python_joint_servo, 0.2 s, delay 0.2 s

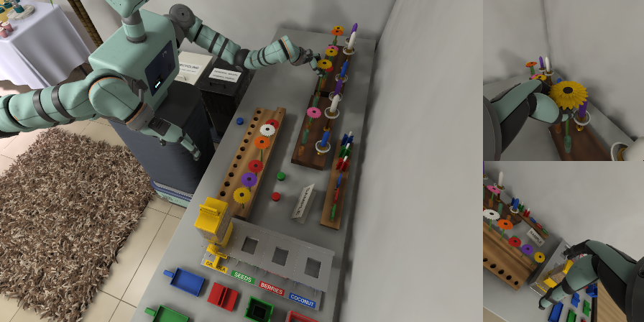R joints 44 127 -12 114 137 -75 51, 429 -366 392, -2 6 -100, 100 -2 -2, 81, tips 13 -10 103, 18 89 104, 3 90 105. L joints 65 18 -11 84 29 -126 151, 696 217 233, 66 -13 -74, -16 -99 2, 0, tips 13 -32 105, 18 -43 106, 3 -46 105. Torso joints 192. Base. Camera 743 -645 898, -25 48 -84, 93 36 -7
right.servo_j([0.772, 2.209, -0.207, 1.991, 2.391, -1.311, 0.897])
right.gripper.move(0.081)
right.move_thumb(0.013, -0.010, 0.103)
right.move_index(0.018, 0.089, 0.104)
right.move_middle(0.003, 0.090, 0.105)
left.servo_j([1.130, 0.306, -0.195, 1.465, 0.499, -2.205, 2.630])
left.gripper.move(0.000)
left.move_thumb(0.013, -0.032, 0.105)
left.move_index(0.018, -0.043, 0.106)
left.move_middle(0.003, -0.046, 0.105)
torso.move(0.192)
base.move(0.000, 0.000, 0.000)

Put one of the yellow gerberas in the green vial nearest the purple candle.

right.servo_j([0.771, 2.209, -0.206, 1.991, 2.391, -1.311, 0.897])
left.servo_j([1.116, 0.294, -0.168, 1.445, 0.515, -2.182, 2.629])
left.move_thumb(0.013, -0.038, 0.103)
left.move_index(0.017, -0.039, 0.104)
left.move_middle(0.003, -0.044, 0.105)
